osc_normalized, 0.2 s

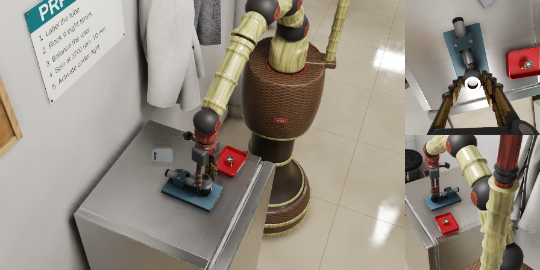R 687 -283 99, 0 0 -100, -85 52 0, 50. Base. Camera 1718 -182 1336, -71 -8 -70, -12 99 2

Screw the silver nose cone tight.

[0.000, 0.000, 0.000, -0.012, -0.001, -0.647, 0.39, 0.000, 0.000, 0.000]
